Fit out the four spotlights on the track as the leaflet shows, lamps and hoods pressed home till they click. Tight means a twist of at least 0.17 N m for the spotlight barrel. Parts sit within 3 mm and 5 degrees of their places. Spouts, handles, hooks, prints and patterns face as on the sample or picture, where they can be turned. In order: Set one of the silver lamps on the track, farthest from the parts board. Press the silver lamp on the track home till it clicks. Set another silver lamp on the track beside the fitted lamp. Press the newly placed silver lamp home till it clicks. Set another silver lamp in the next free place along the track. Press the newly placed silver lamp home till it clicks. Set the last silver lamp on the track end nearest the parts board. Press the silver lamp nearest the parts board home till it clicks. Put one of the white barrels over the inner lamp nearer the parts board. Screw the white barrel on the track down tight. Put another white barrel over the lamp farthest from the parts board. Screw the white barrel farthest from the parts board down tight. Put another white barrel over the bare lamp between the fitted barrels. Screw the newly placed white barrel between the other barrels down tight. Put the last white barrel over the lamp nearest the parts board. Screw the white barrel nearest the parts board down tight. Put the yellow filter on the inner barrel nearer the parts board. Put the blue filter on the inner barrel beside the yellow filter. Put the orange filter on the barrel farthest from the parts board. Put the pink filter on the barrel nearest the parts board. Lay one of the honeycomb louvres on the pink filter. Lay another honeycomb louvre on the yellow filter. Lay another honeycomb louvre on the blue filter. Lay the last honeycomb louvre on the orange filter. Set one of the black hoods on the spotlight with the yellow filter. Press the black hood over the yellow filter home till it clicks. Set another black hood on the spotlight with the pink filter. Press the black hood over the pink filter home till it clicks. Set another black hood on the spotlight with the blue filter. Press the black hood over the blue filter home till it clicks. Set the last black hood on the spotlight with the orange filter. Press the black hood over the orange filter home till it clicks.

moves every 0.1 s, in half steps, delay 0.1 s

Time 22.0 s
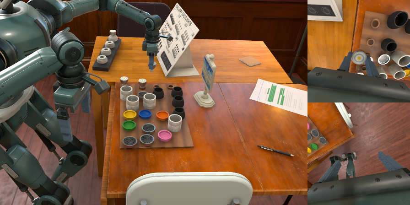C536 R461635407500600500481500402110e399608375 L505684589500600499502499400038e440621630

L439500594
L441500594
L441498594
L441498596
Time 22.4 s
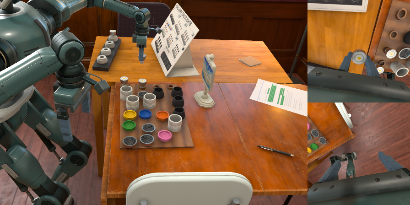C536 R461635407500600500480500402110e399608375 L492684609500600499502499400038e421621637

L441500594502500500500
L441500594e423502511
L441498594e426504507
L439498594e432502504
